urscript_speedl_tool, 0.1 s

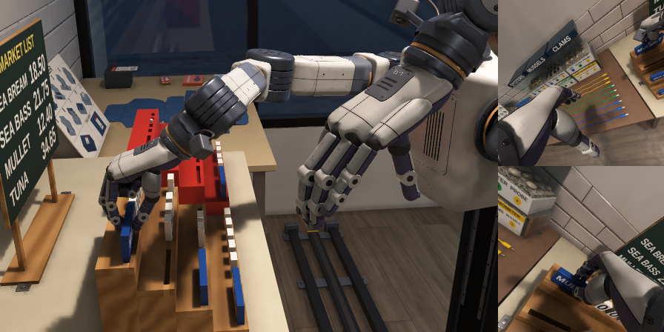R -188 417 773, -19 98 -2, -98 -19 -10, 9, tips 15 34 125, 24 57 126, 7 58 126, -10 40 66, -21 39 60. L 111 255 519, 0 100 0, 95 0 31, 96, tips 15 12 123, 21 -106 124, 4 -106 125, -13 -107 122, -28 -104 102. Camera 620, 0 39 92, 100 1 0

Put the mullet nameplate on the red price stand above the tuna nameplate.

speedl(in_tool([-0.088, 0.019, -0.205, 0.00, 0.00, 0.00]), a=5) # right
rq_move(255) # right
set_thumb([0.006, 0.016, -0.013]) # right
set_index([-0.005, -0.013, -0.005]) # right
set_middle([0.000, -0.010, -0.004]) # right
set_ring([0.000, 0.000, 0.000]) # right
set_little([0.000, 0.000, 0.000]) # right
speedl(in_tool([0.000, 0.000, 0.000, 0.00, 0.00, 0.00]), a=5) # left
rq_move(0) # left
set_thumb([0.000, 0.000, 0.000]) # left
set_index([0.000, 0.000, 0.000]) # left
set_middle([0.000, 0.000, 0.000]) # left
set_ring([0.000, 0.000, 0.000]) # left
set_little([0.000, 0.000, 0.000]) # left
